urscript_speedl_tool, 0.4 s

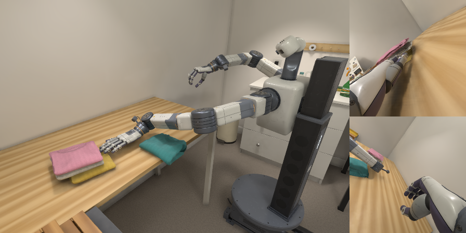R 122 327 1179, -46 88 -14, -84 -48 -27, 27, tips 15 26 124, 21 67 125, 4 68 126, -12 68 122, -27 70 109. L -269 568 785, -34 88 -32, 64 47 61, 29, tips 55 -104 74, 26 -143 98, 3 -153 103, -18 -144 98, -40 -123 85. Base. Camera 1315, 0 42 91, 100 -1 0

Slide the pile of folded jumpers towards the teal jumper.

speedl(in_tool([0.000, 0.000, 0.000, 0.00, 0.00, 0.00]), a=5) # right
rq_move(185) # right
set_thumb([0.000, 0.000, 0.000]) # right
set_index([0.000, 0.000, 0.000]) # right
set_middle([0.000, 0.000, 0.000]) # right
set_ring([0.000, 0.000, 0.000]) # right
set_little([0.000, 0.000, 0.000]) # right
speedl(in_tool([0.006, 0.015, -0.009, 0.00, 0.00, 0.00]), a=5) # left
rq_move(219) # left
set_thumb([0.000, 0.000, 0.000]) # left
set_index([0.003, 0.001, -0.001]) # left
set_middle([0.004, 0.001, 0.001]) # left
set_ring([0.000, 0.000, 0.000]) # left
set_little([0.000, 0.000, 0.000]) # left
set_base([0.000, 0.000, 0.000])
